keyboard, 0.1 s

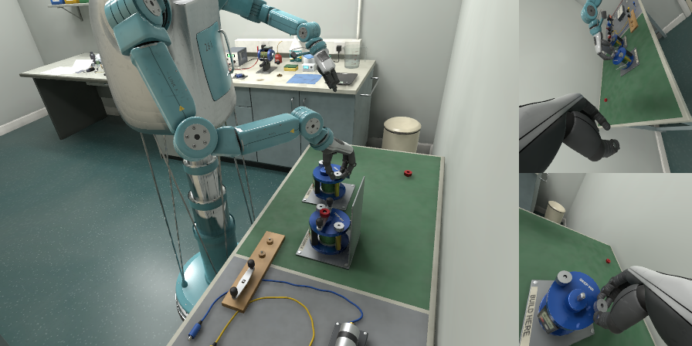R 178 557 841, 0 100 0, 95 0 32, 15, tips 14 32 123, 24 63 125, 6 61 124. L 237 446 1274, 33 94 9, -25 0 97, 11, tips 16 -28 124, 16 -65 125, 6 -43 74. Base. Camera 656, -5 53 84, 100 9 0

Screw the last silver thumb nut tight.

R> e10 x15
